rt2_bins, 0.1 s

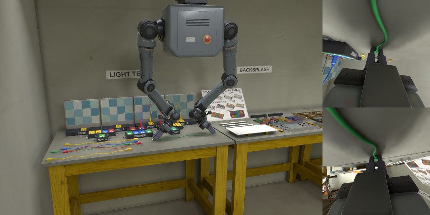R 264 -286 20, 3 -73 -68, 100 5 0, 12. L 243 167 20, -3 71 -71, -100 -4 0, 12. Base. Camera -1344 529 595, 95 -24 -21, -25 -97 -2

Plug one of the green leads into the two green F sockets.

0 129 130 131 132 129 126 255 129 128 131 124 128 132 255 128 128 128
